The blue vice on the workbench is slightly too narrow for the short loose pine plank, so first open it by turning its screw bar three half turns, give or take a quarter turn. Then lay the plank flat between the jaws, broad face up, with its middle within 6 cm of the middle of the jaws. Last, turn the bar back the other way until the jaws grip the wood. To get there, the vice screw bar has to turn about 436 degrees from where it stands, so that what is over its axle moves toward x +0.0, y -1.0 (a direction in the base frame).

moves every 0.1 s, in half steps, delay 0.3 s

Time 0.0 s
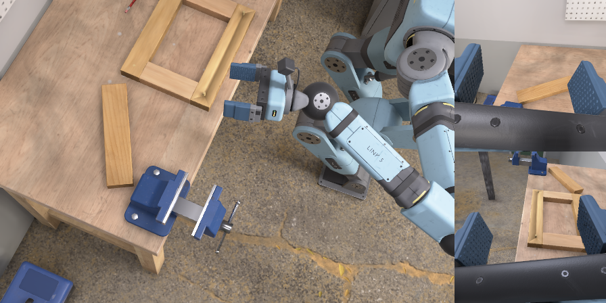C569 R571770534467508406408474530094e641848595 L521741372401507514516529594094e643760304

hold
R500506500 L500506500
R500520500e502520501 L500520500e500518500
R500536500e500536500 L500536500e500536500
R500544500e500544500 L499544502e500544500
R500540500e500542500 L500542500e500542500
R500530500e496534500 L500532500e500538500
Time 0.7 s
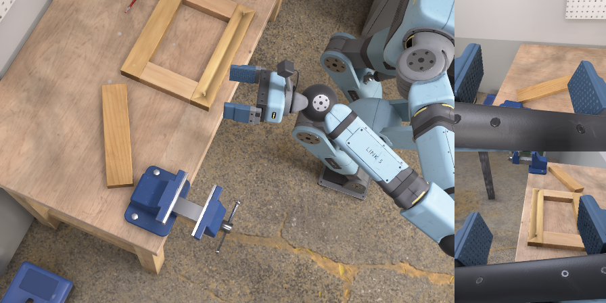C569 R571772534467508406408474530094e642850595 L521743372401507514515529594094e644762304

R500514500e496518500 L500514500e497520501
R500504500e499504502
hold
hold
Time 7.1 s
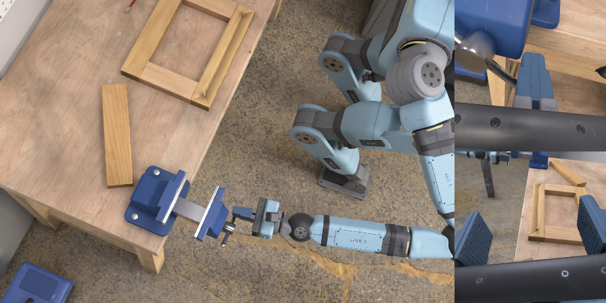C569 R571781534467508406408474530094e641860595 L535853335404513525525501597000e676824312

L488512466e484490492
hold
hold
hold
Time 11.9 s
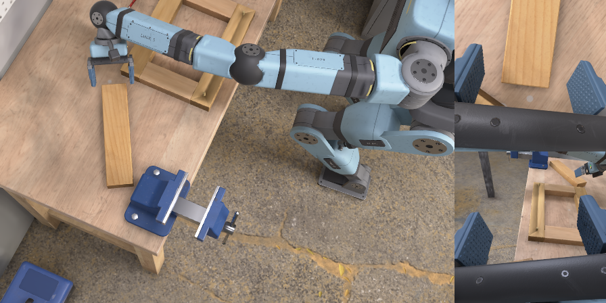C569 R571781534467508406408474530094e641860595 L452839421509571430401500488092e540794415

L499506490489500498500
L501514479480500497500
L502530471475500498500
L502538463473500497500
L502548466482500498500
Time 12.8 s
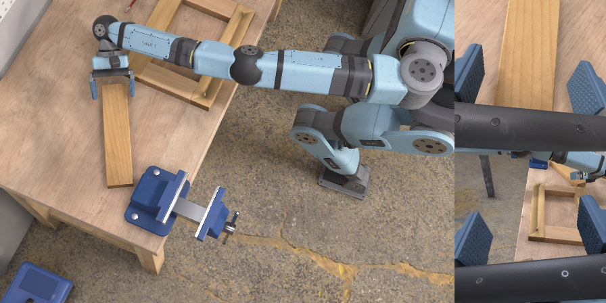C569 R571781534467508406408474530094e641860595 L452846413510556418401500488092e540802418

hold
L500504500500500500460
L498504499500500500460
L498504499500500500460
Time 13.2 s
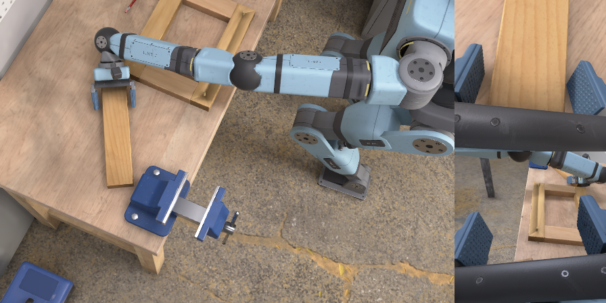C569 R571781534467508406408474530094e641860595 L453854409510554417401500488092e541807417

L500502500500500500460
L500502500500500500460
L500502500500500500490
L500502500500500500490
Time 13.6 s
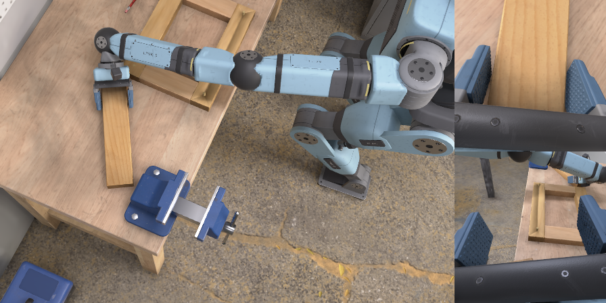C569 R572781534467508406408474530094e641860595 L453854409510555417401500488078e541807417

L500502500500500500490
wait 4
L500484500
L500464500
L502440497e494450468
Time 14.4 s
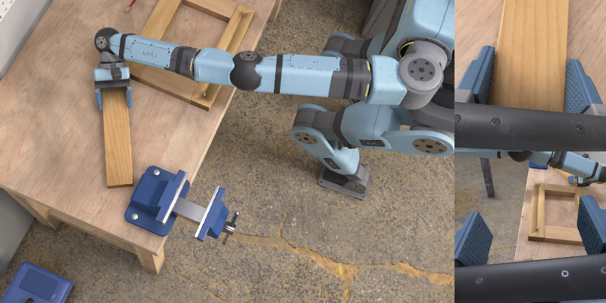C569 R571781534467508406408474530094e641860595 L452854409510555417401500488070e541807417

L509424494497502501500e494436454
L517414485497506501500e500424425
L528408475498510499500e506416404
L536408466498512499500
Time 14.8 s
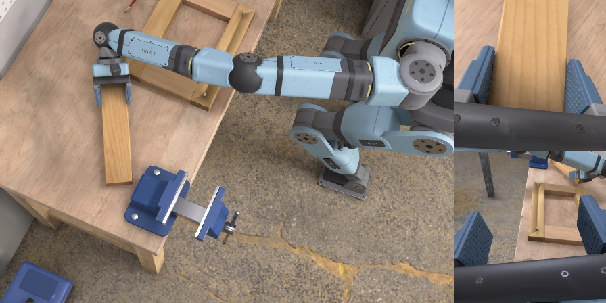C569 R571782534467508406408474530094e641860595 L453846409510555417401500488070e540800412

L539410463498514499500
L548420457498516499500
L558434449498516499500
L568454441497516501500e547460388
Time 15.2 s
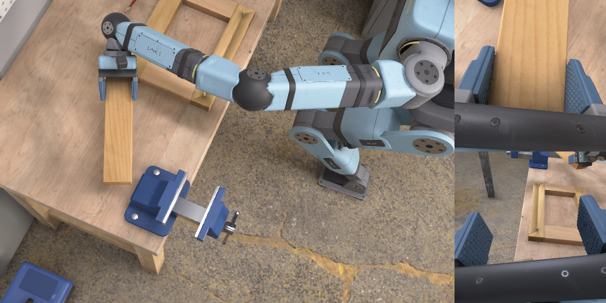C569 R571782534467508406408474530094e641860595 L459826403502555416400500497070e541783393

L574472435497516501500e554472387
L576486432498516499500e558492388
L576494432498516499500e562502393
L576498432497516501500e568506399
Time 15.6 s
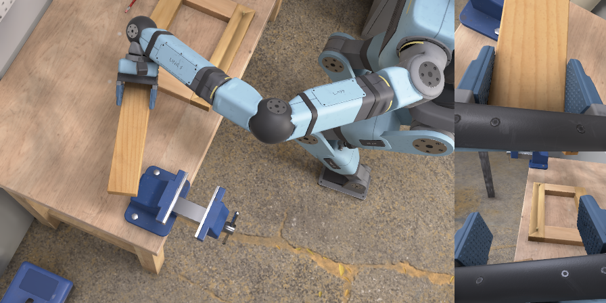C569 R571782534467508406408474530094e641860595 L472814391491554417401499511070e549772368

L577498433497516501500
L577498433498516499500
L576500432498516499500
L572504434497514501500
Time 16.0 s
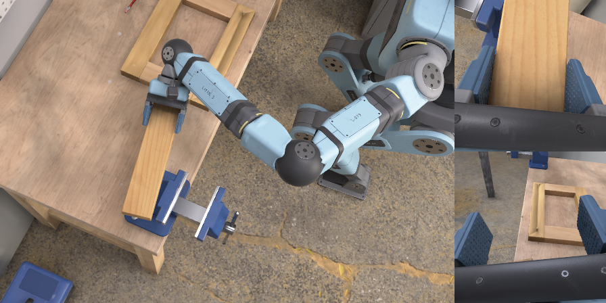C569 R571782534467508406408474530094e641860595 L489813376480554418403499524070e563772344

L568508441497512501500
L559514452498508499500
L545516462498504499500
L531514472497502501500
